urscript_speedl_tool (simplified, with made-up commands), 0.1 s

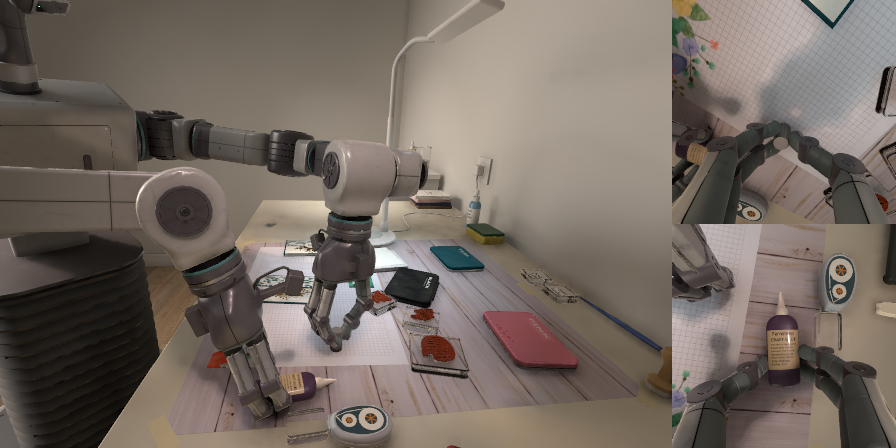R -71 309 309, 32 95 1, 25 -8 -96, 29, tips 0 -24 145, 12 22 146, -12 23 146. L 9 299 402, -7 100 -5, 84 9 54, 5, tips 0 12 145, 12 -11 146, -12 -10 147. Camera 328, 1 31 95, 100 -2 0

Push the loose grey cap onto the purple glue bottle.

right: speedl(in_tool([0.000, 0.000, 0.000, 0.00, 0.00, 0.00]), a=5)
right: rq_move(226)
right: set_thumb([0.000, 0.000, 0.000])
right: set_index([0.000, 0.000, 0.000])
right: set_middle([0.000, 0.000, 0.000])
left: speedl(in_tool([0.000, 0.000, 0.000, 0.00, 0.00, 0.00]), a=5)
left: rq_move(255)
left: set_thumb([0.000, 0.000, 0.000])
left: set_index([0.000, 0.000, 0.000])
left: set_middle([0.000, 0.000, 0.000])
